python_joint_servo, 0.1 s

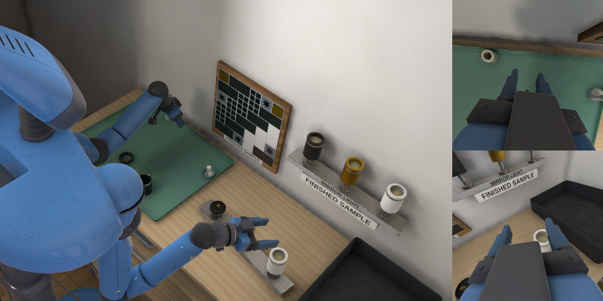R joints 29 -11 142 0 -60 0, 468 -427 232, 83 -45 -32, -48 -88 0, 72. L joints 2 33 80 3 -89 -8, 707 224 89, 40 -4 -91, -11 -99 0, 40. Torso joints 681. Base. Camera -364 -881 1573, 54 42 -73, 68 -73 8
right.servo_j([0.501, -0.194, 2.483, 0.003, -1.040, 0.000])
right.gripper.move(0.072)
left.servo_j([0.034, 0.583, 1.393, 0.056, -1.562, -0.138])
left.gripper.move(0.040)
torso.move(0.681)
base.move(0.000, 0.000, 0.000)

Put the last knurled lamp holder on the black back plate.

right.servo_j([0.501, -0.194, 2.483, 0.002, -1.040, 0.001])
left.servo_j([0.116, 0.639, 1.276, 0.074, -1.485, -0.168])
